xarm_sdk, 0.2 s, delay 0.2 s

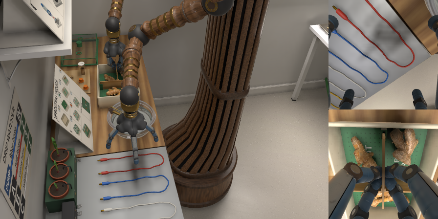R 482 -221 906, 0 -1 -100, -68 74 -1, 2, tips 0 -11 177, 11 1 178, 1 11 177, -10 -1 177. L 479 421 944, 0 0 -100, 0 -100 0, 195, tips 0 110 179, 110 0 179, 0 -110 179, -110 0 179. Base. Camera 586 1460 2138, -17 -71 -69, -98 21 2
right.set_servo_cartesian([482.5, -220.9, 906.1, -179.3, -0.4, -137.5])
right.set_gripper_position(11)
right.move_thumb(0.0, -11.1, 176.7)
right.move_index(10.9, 1.0, 177.6)
right.move_middle(0.9, 10.9, 177.1)
right.move_ring(-10.2, -1.0, 177.2)
left.set_servo_cartesian([478.8, 420.8, 943.7, -179.9, 0.1, 0.0])
left.set_gripper_position(850)
left.move_thumb(0.0, 109.7, 178.9)
left.move_index(109.8, 0.0, 178.8)
left.move_middle(0.0, -109.8, 178.8)
left.move_ring(-109.8, 0.0, 178.8)
base.move(0.0, 0.0, 0.0)

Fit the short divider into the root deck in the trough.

right.set_servo_cartesian([482.3, -220.4, 920.1, -179.3, -0.4, -137.5])
right.set_gripper_position(0)
right.move_thumb(4.0, 14.9, 157.7)
right.move_index(-31.1, -13.9, 139.6)
right.move_middle(-10.0, -29.1, 143.1)
right.move_ring(24.9, 18.9, 148.1)
left.set_servo_cartesian([478.8, 420.9, 943.7, -179.9, 0.1, 0.0])
base.move(0.1, 0.0, 0.0)
